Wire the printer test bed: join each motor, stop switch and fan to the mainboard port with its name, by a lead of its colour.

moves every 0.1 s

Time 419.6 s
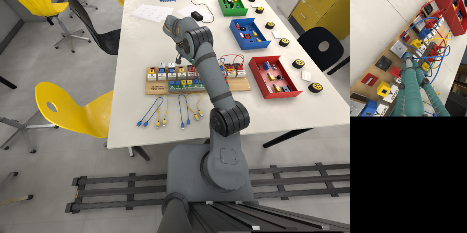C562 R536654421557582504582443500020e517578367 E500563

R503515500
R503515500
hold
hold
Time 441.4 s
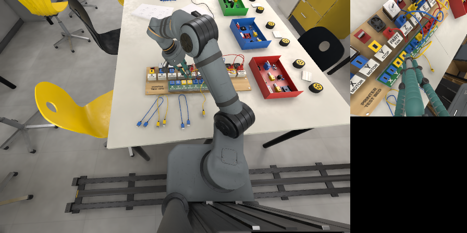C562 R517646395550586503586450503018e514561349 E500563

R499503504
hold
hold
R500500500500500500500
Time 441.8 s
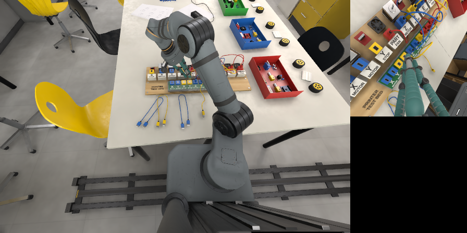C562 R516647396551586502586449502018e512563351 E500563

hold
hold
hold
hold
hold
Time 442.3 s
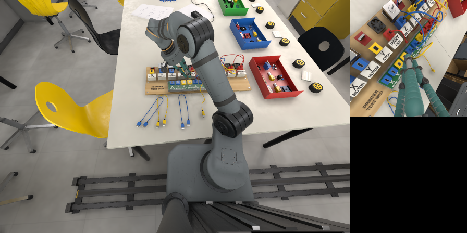C562 R516647396551586502586449502018e511563351 E500563

hold
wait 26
R500505499501499502500
R500511498502498503500
R501512498501498503500
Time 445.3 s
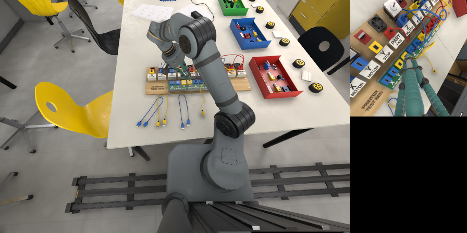C562 R517649396550587504587450503018e513563350 E500563

R501511499
R501508500
R500506501
R500503500
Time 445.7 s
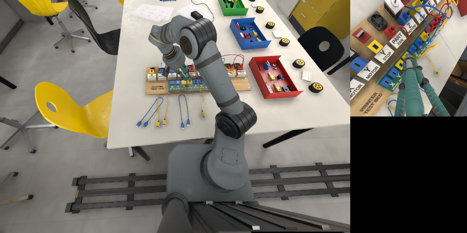C562 R517653396548587505587451504018e513564350 E500563

hold
hold
R501505500
R501510500
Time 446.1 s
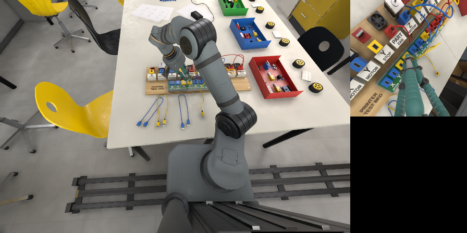C562 R517654396548587505587452504018e513564350 E500563

R501512500
R502512500
R502510500
hold
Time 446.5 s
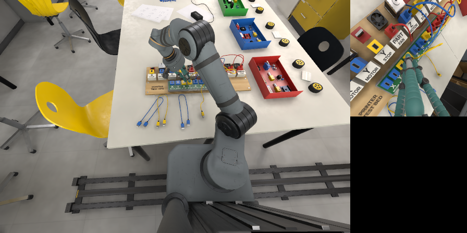C562 R517656397549587506587451504018e513565352 E500563

hold
R502508499
R501504499
R500499499
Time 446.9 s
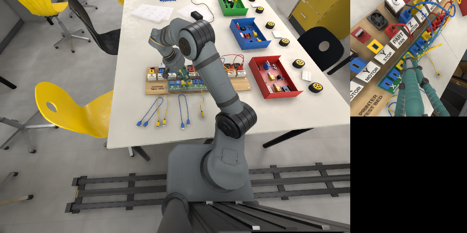C562 R517655396549587506587451504018e513565351 E500563

R500498499
hold
hold
hold
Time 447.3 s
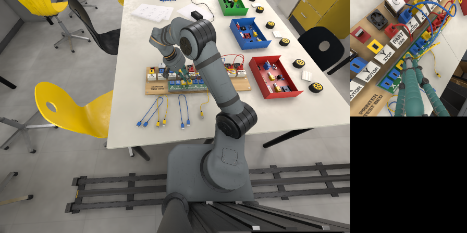C562 R517655396548588505588452504018e513565350 E500563

hold
hold
hold
hold
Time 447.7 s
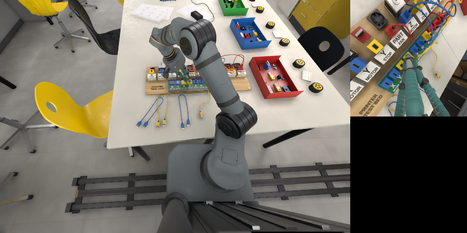C562 R517655396548588505588452504018e513565350 E500563

hold
hold
hold
hold
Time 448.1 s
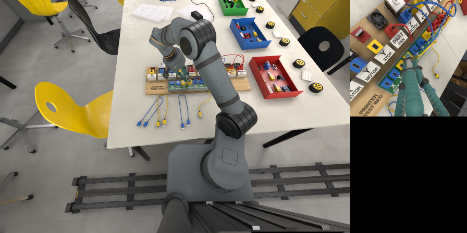C562 R517655396548588505588452504018e513565350 E500563

hold
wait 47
R500498499500500500510
R500498499500500500505
R500498499500500500504
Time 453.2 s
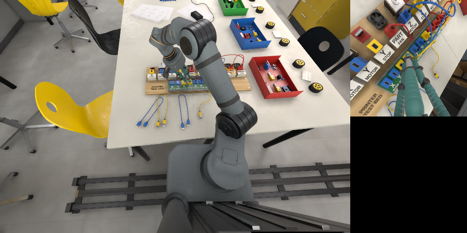C562 R517655396548588505588452504023e513564351 E500563

R498496500
R495491500
R491484500
R489478499500500501500
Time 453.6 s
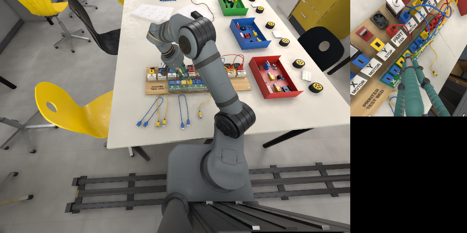C562 R514650396548588505588452504024e513563350 E500563

R491467502499500504500
R494456507499500507500
R504454514499501510500
R515459521499500511500
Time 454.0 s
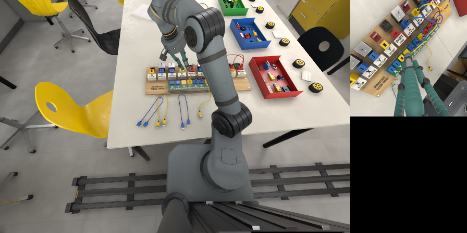C562 R514632400537593504593463504024e517556348 E500563

R528471528498500512500
R536483532498500512500e533505518
R540498533499501512500e536512522
R541510532499501512500
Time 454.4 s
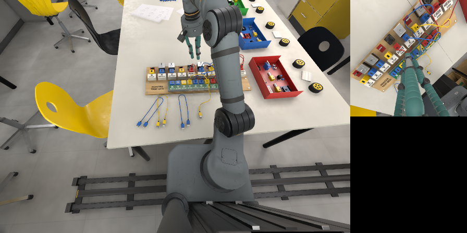C562 R529627412519598501598481504024e530557354 E500563

R536523528499500512500
R530534523500500512500
R521538516500501510500
R513535509500501508500
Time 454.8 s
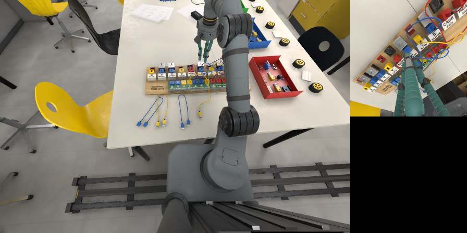C562 R540641421503600499600497504024e543565362 E500563

R504524504501500505500
R501510501
hold
hold
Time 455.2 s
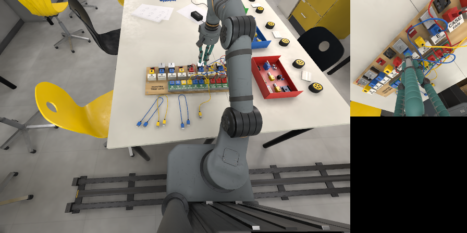C562 R541645421500600500600500504024e547567363 E500563

R499508500500500501500
R499514499
R499517499
R498515500500500500484
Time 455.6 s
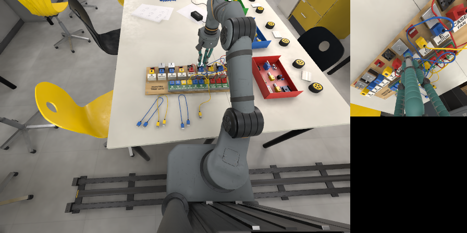C562 R541650421500600500600500504024e547568363 E500563

R498510500
R500505500
hold
R501500500
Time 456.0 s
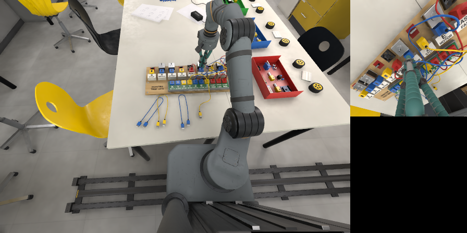C562 R541652421500600500600500504008e547569363 E500563

hold
hold
R500503500
R500506500
R500508500
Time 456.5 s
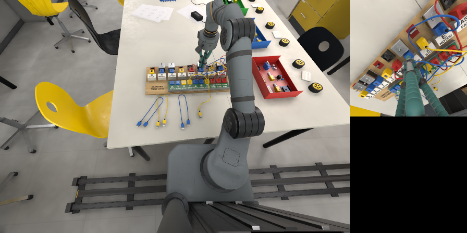C562 R541652421500600501600500504008e548569364 E500563

R500511500
R499513500
R499514500
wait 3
R499513501
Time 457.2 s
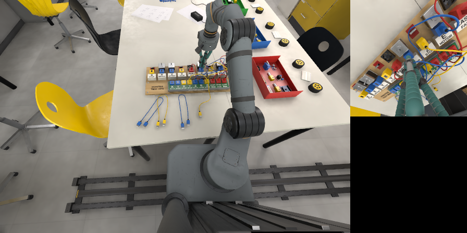C562 R541653422500600501600500504008e548569364 E500563

R499509501
R499505501
R499504500
hold
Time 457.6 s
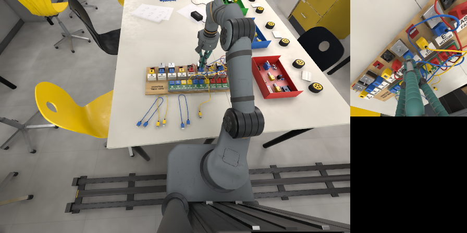C562 R541653421500600500600500504008e548569364 E500563

hold
R499504500500499500505
hold
hold
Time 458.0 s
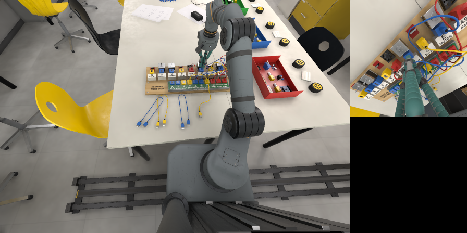C562 R541653421500600501600500504011e548569363 E500563

hold
R499501500499500501516
R499496500
R500487500500499501500
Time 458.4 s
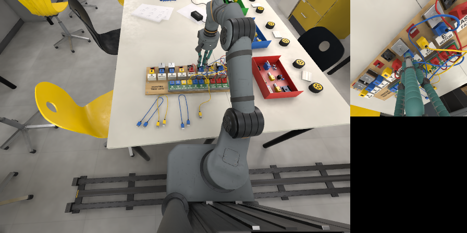C562 R540651420499600500600501505027e548569363 E500563

R501476500500497502500
R501468498500493504500
R501467496499489507500
R502467492498486509500
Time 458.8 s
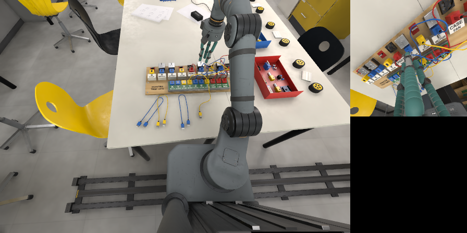C562 R541638419491600499598509517028e550565362 E500563

R503469489497484510500
R503472486497483510500
R503475482496483509500
R503478478495483509500
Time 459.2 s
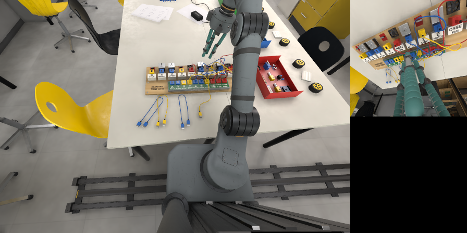C562 R542626413478597491589523539028e554564362 E500563

R502481475495484509500
R503484471494484509500
R504487467493483509500
R504491465492483508500
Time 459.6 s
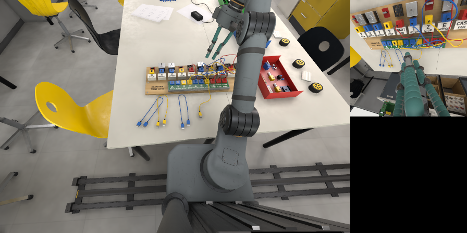C562 R543619402470593480575536555028e558563361 E500563

R504495464492485507500
R503497467493487506500
R502498475495490504500
R501500485497494502500
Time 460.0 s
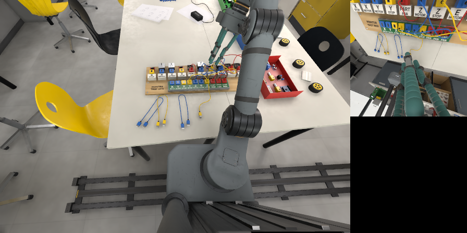C562 R544617389467588466559548565028e561560357 E500563

hold
R500501497
R500501499499500500500
hold
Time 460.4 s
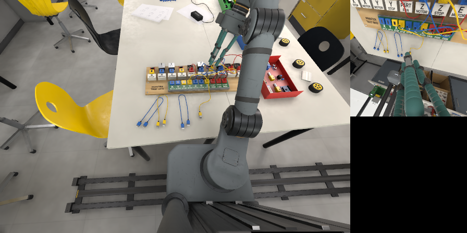C562 R544617388467587464558549565028e561559357 E500563

hold
B500503500
B499512500
B498525500
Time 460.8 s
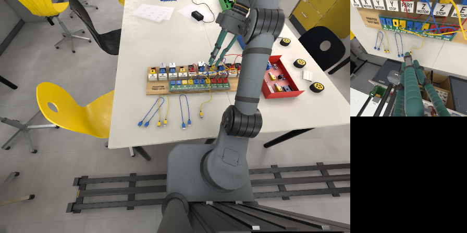C562 R544617388467587464558549565028e561559357 E500563

B498539500
B498550500
B497557500
B496562500
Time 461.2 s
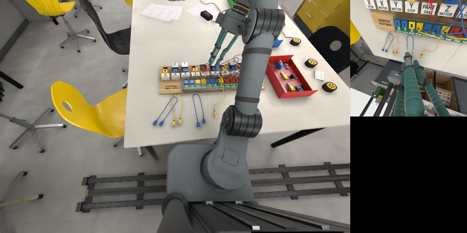C562 R544617388467587464558549565028e564559357 E500563

B497563500
B497561500
B497557500
B497549500
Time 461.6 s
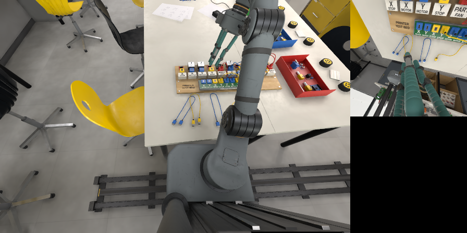C562 R544617388467587464559549565028e561559357 E500563

B498538500
B499526500
B499512500
hold
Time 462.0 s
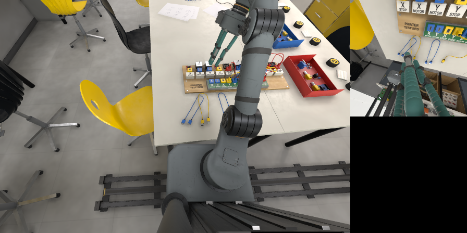C562 R544617388467587464559549565028e561559357 E500563

hold
hold
hold
hold
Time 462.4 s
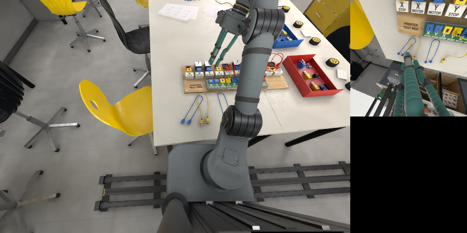C562 R544617388467587464559549565028e561559357 E500563

hold
R506501497499497501500
R514502492498494502500
R526505485496490502500
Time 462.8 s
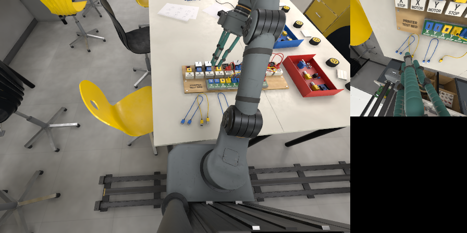C562 R548618386468586461554551567028e562560357 E500563

R536508479495486503500
R542513477494484503500
R544518475494483503500
R543522475494483503500
